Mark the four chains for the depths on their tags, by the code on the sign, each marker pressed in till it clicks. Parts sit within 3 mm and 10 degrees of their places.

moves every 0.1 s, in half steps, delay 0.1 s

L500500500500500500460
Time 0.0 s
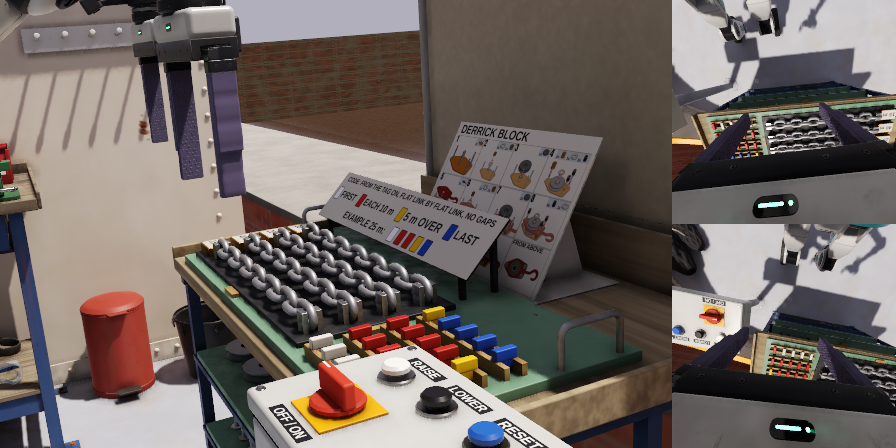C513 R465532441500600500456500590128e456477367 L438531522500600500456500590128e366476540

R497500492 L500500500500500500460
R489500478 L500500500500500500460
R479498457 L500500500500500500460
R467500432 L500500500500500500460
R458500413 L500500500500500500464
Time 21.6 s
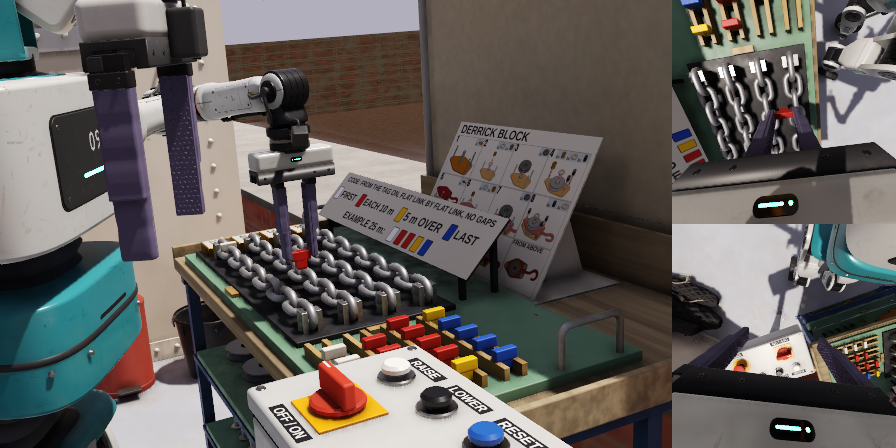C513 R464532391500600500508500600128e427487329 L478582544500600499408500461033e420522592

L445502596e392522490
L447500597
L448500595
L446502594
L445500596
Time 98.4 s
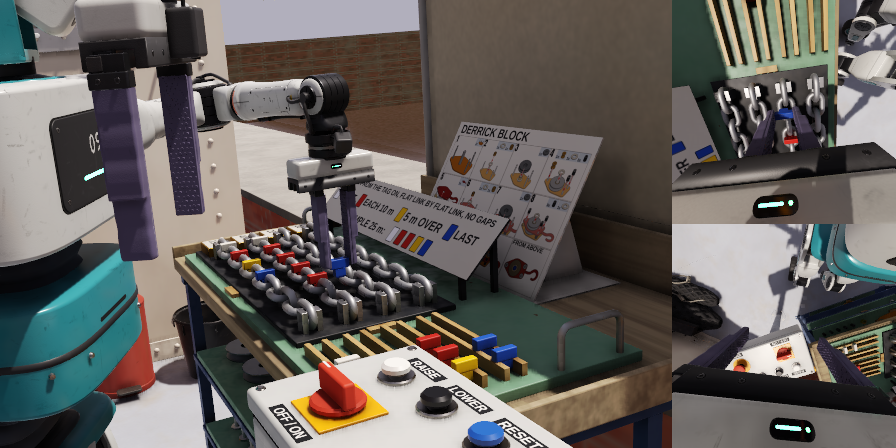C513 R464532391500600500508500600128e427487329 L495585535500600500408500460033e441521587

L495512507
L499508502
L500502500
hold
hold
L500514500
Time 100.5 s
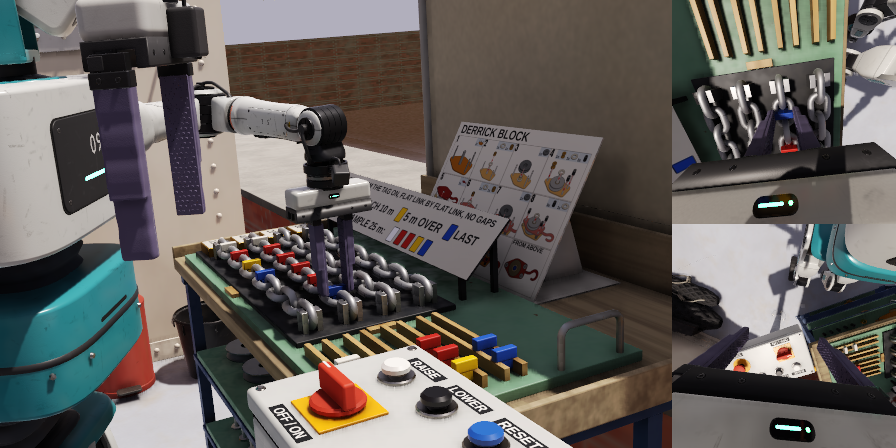C513 R464532391500600500508500600128e427487329 L493597536500600500409500460033e439524588

hold
hold
L500500500500500500515
hold
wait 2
L500498500
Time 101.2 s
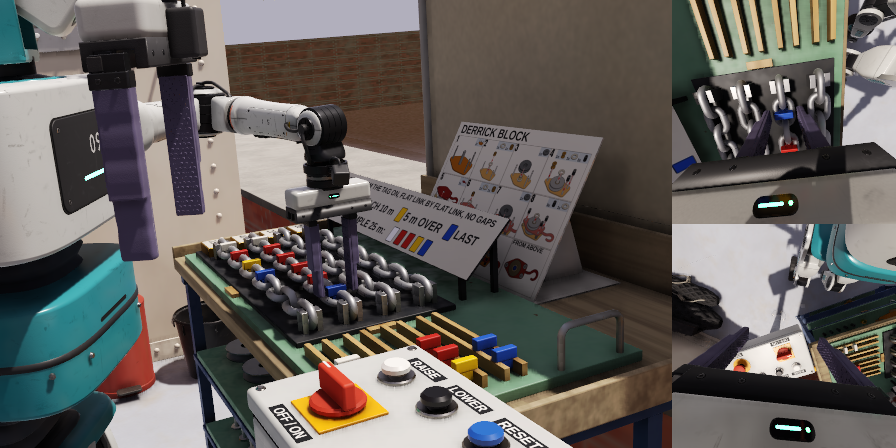C513 R464532391500600500508500600128e427487329 L493597536500600500409500460048e439524588

L499486497
L499472491
L502464464
L504464432
L506476407
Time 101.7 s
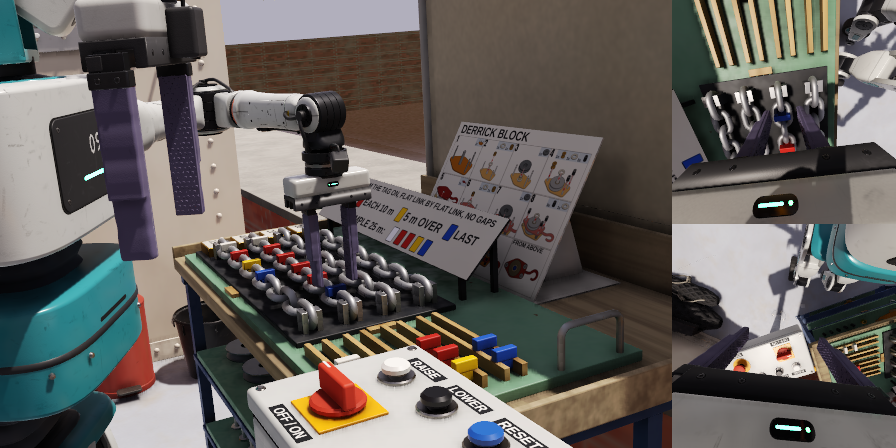C513 R464532391500600500508500600128e427487329 L494590531500600500409500460048e441523587

L506490396
L506498392e588492444
L506500392e584488438
L506502392e581496430
L506502392e575498423
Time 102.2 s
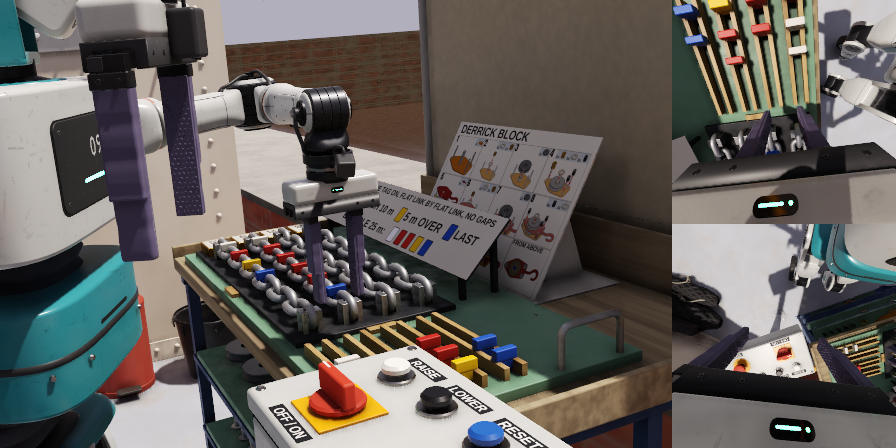C513 R464532391500600500508500600128e427488330 L495588502500600501409500460048e464521573

L506508396
L506514407
L504520432
L502522460
L502518479
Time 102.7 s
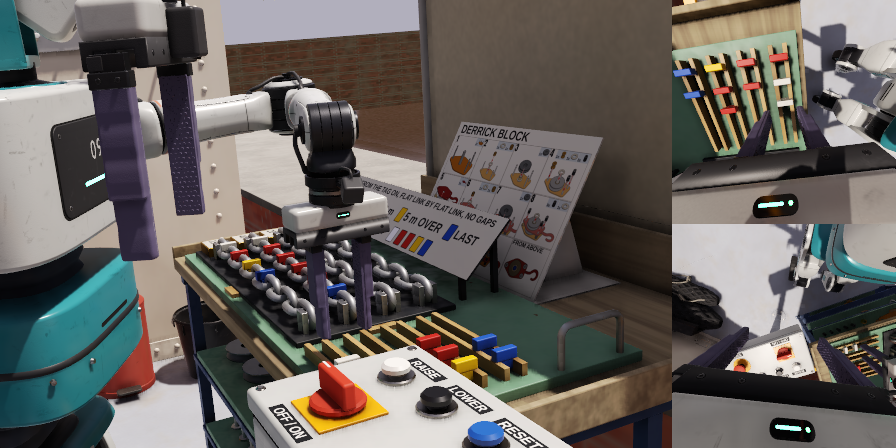C513 R464532391500600500508500600128e427488330 L496592478500600501409500460048e481522552

L501514492
L501508498
hold
hold
L500518500
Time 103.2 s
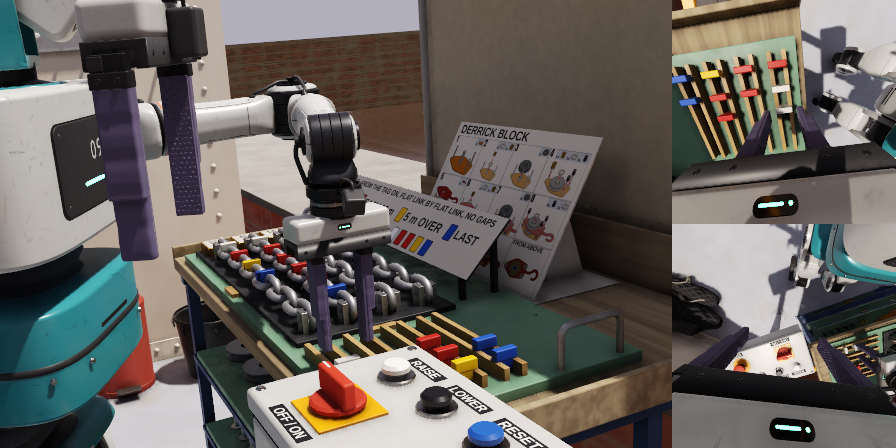C513 R464532391500600500508500600128e427488330 L496594476500600500409500460048e482523550

L500536500
L500536500
L500528500
L501514498
hold
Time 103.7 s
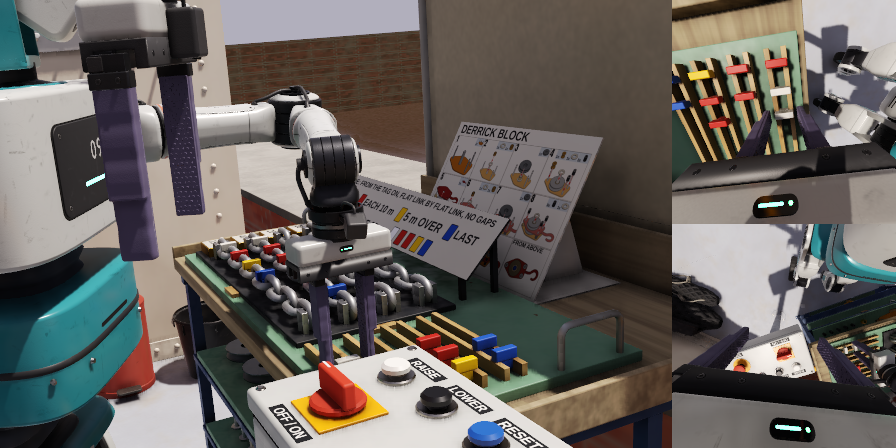C513 R464532391500600500508500600128e427488330 L496602476500600500409500460048e482527549

L500500500
L500500500500502500460
L500500500500502500460
L500500500500500500460
L500500500500500500465
L500498500
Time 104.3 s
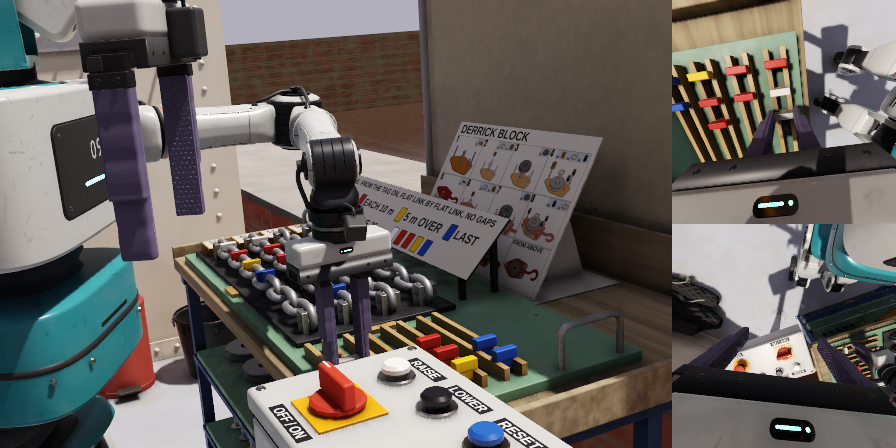C513 R464532391500600500508500600128e427488330 L496602476500600500408500460033e482527549

L500484500
L499464502
L500438506
L497422518
L491430548
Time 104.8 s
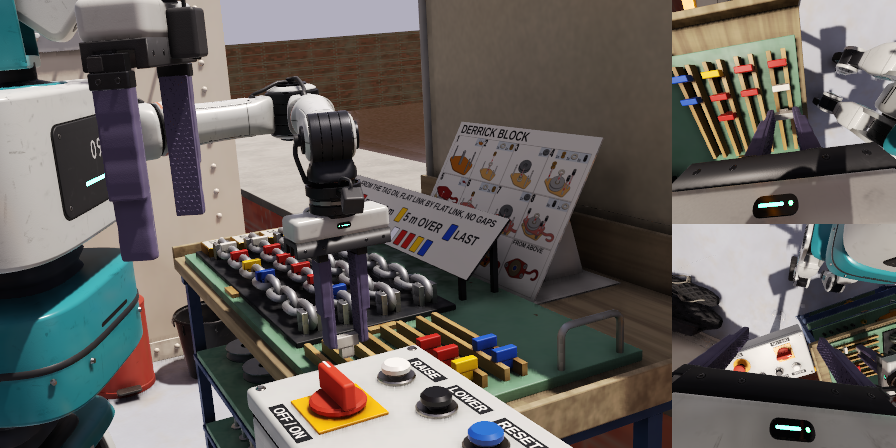C513 R464532391500600500508500600128e427488330 L496591477500600500408500460033e482524550

L486448581
L483472599
L481490604
L480500606e417500580
L482502607
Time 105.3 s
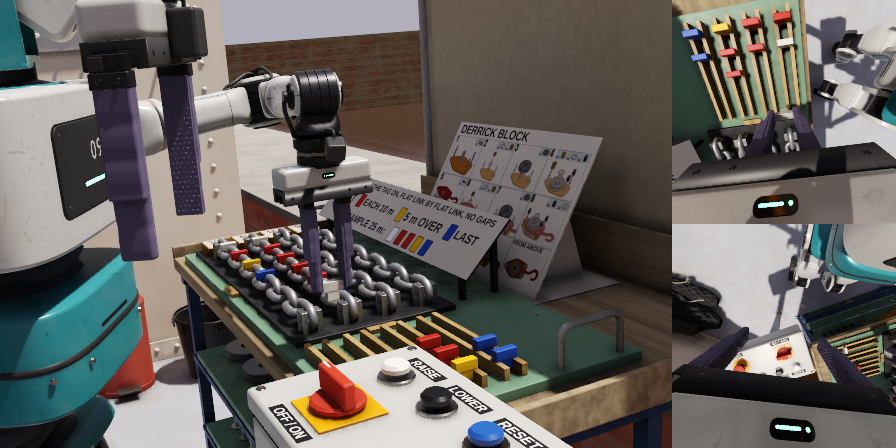C513 R464532391500600500508500600128e427488330 L492582501500600499408500460033e468520569

L482500607
L482500607
L482500607
L482500607
L482500607
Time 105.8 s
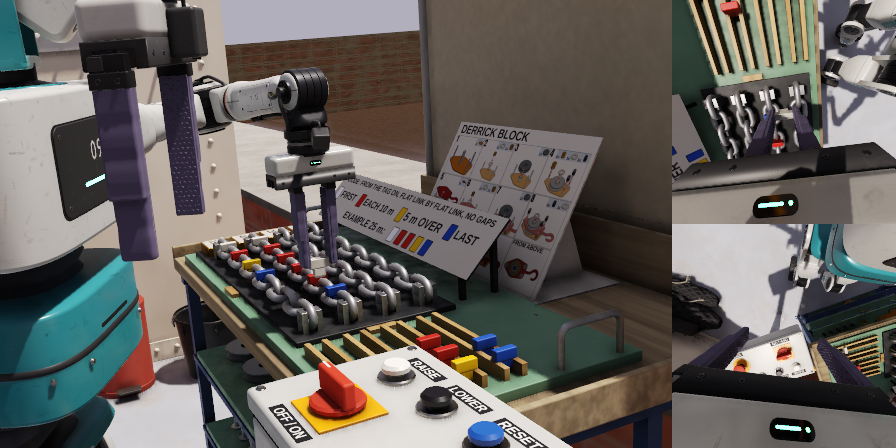C513 R464532391500600500508500600128e427488330 L487582531500600499408500461033e441522587

L482500607
L480500606
L480500606
L482500607
L482500607
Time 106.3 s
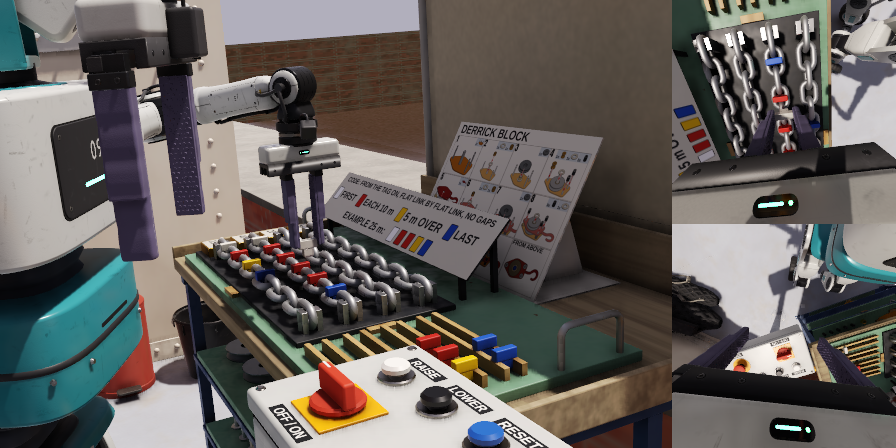C513 R464532391500600500508500600128e427488330 L482582560500600499408500460033e416525592

Re500498500 L482500607e453510498
L482500605e462510497
L482500605e471504497
L480502606e476504496
L482500607e484504498
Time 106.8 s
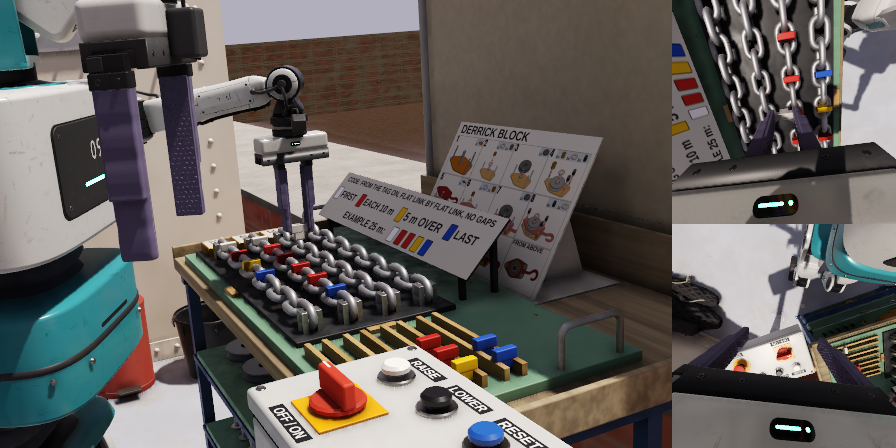C513 R464532391500600500508500600128e427488330 L477582590500600499408500460033e403527591

L482500607e494498500
L482500607e506498500
L484502606e512496503
L485508600e519500501
L487512590
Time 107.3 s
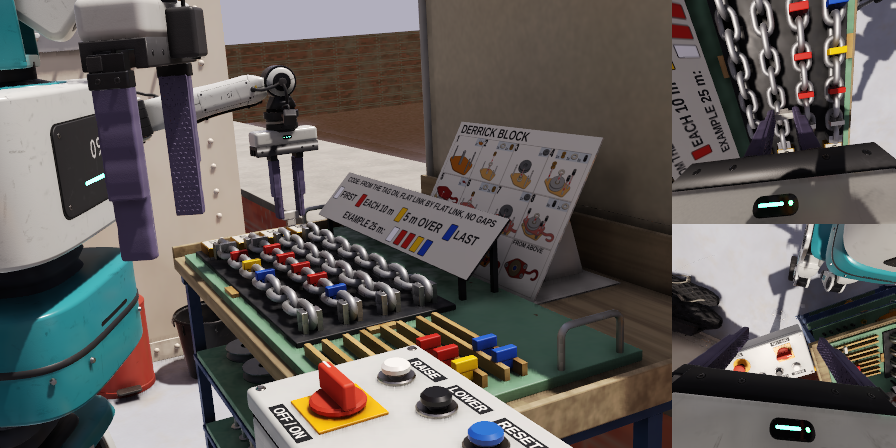C513 R464532391500600500508500600128e427488330 L472583620500600499408500460033e403526591

L491514563
L495518537
L501516518
L502512505
L502506501
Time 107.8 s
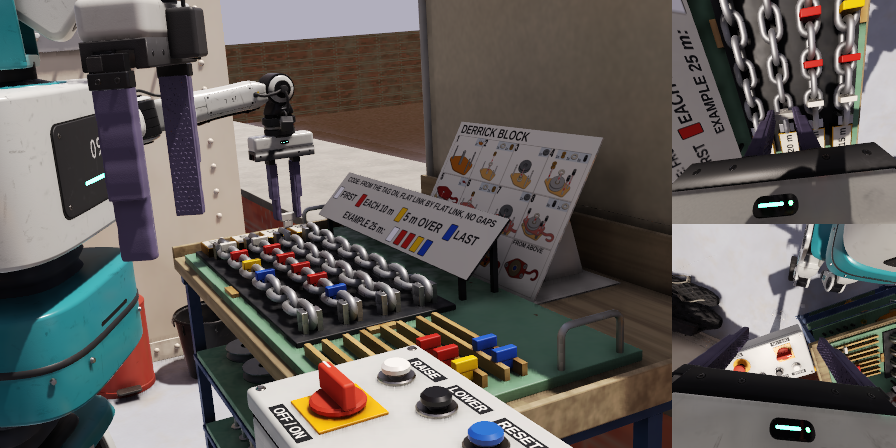C513 R464532391500600500508500600128e427488330 L470587632500600500408500460033e407526592

hold
hold
hold
L501514498
L502528496
L503534499
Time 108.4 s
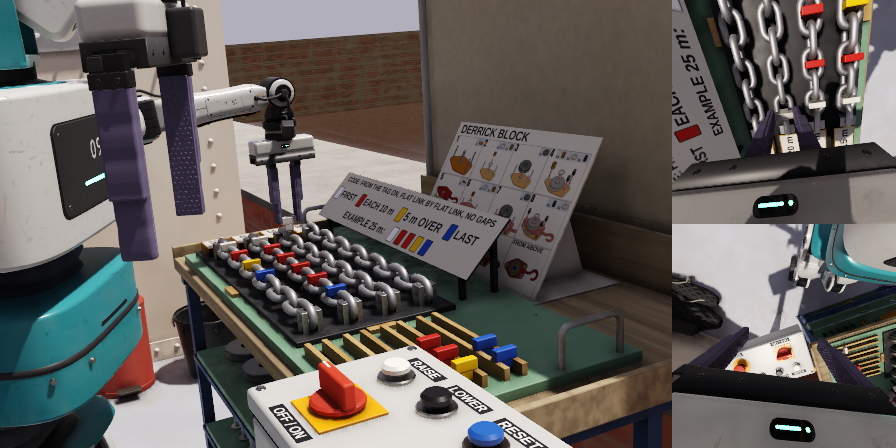C513 R464532391500600500508500600128e427488330 L470589632500600500408500460033e407526592

L500536500
L500536500
L500536500
L500532500
L499536502
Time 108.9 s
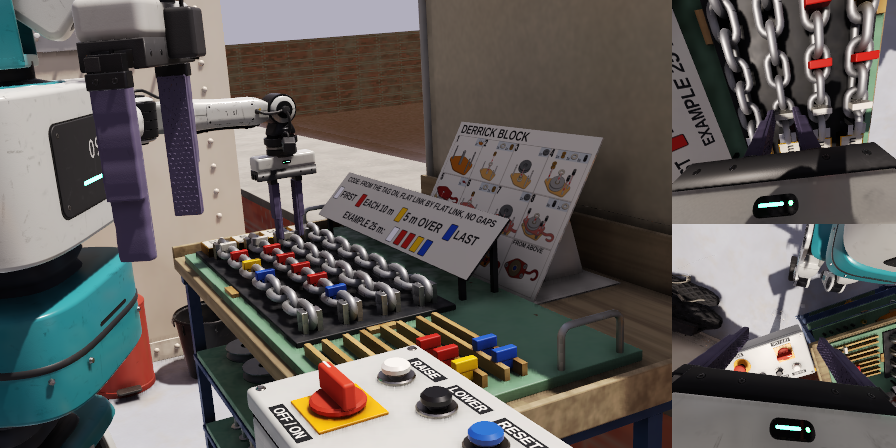C513 R463532390500600500508500600128e427488330 L470596632501600500408501460033e407526592

L499520502
L499500502
L500496500
hold
hold
